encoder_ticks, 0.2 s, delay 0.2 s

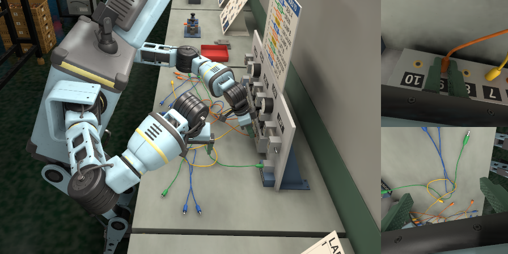R joints 109 75 -57 113 115 -102 -45, 404 -342 240, 0 34 -94, -100 1 0, 110. L joints 112 -1 -93 57 67 -73 61, 665 -33 66, 42 -1 -91, 2 100 0, 12. Torso joints 415. Base. Camera 393 -1113 912, 1 80 -60, 100 0 2
3291,2897,1395,3331,3352,891,1536,110,3325,2032,993,2694,2807,1218,2742,12,415,0,0,2048

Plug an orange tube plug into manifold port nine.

3291,2896,1395,3329,3351,891,1535,110,3323,2035,993,2699,2796,1225,2747,0,416,0,0,2048
